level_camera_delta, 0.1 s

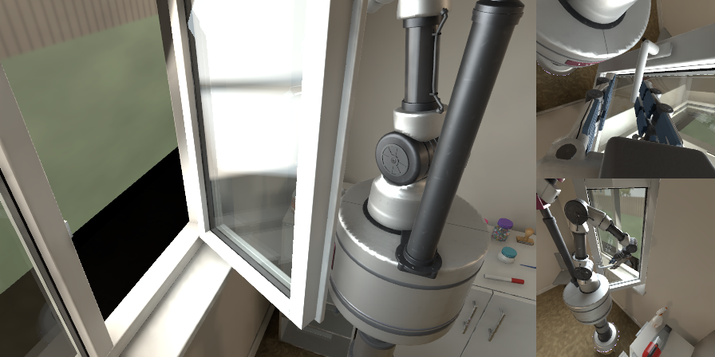R 131 438 796, 1 78 -63, -64 -48 -60, 38. Camera 1905, 0 55 83, 100 0 0

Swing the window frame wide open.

R510492518500500500500
